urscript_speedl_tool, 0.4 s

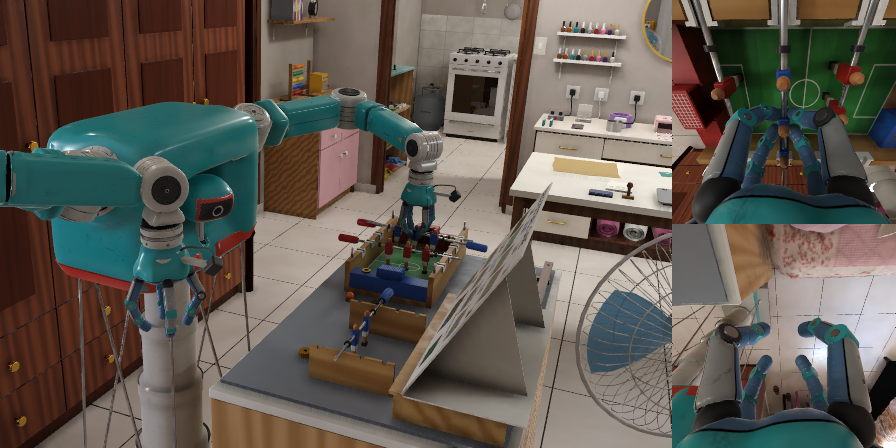R -234 492 933, 1 100 0, -93 1 -37, 44, tips 0 -29 123, 29 0 123, 0 29 123, -29 0 123. L 219 572 1596, -1 100 2, 39 2 -92, 15, tips 0 15 123, 15 0 123, 0 -14 123, -14 0 123. Base. Camera 675, 1 33 94, 100 -4 0

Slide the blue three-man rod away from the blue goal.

speedl(in_tool([0.000, 0.000, 0.000, 0.00, 0.00, 0.00]), a=5) # right
rq_move(165) # right
set_thumb([0.000, 0.000, 0.000]) # right
set_index([0.000, 0.000, 0.000]) # right
set_middle([0.000, 0.000, 0.000]) # right
set_ring([0.000, 0.000, 0.000]) # right
speedl(in_tool([-0.001, 0.000, 0.031, -0.10, 0.10, 0.00]), a=5) # left
rq_move(254) # left
set_thumb([0.000, 0.000, 0.000]) # left
set_index([0.001, 0.003, 0.002]) # left
set_middle([0.000, 0.000, 0.000]) # left
set_ring([0.000, 0.003, 0.000]) # left
set_base([0.000, 0.000, 0.000])
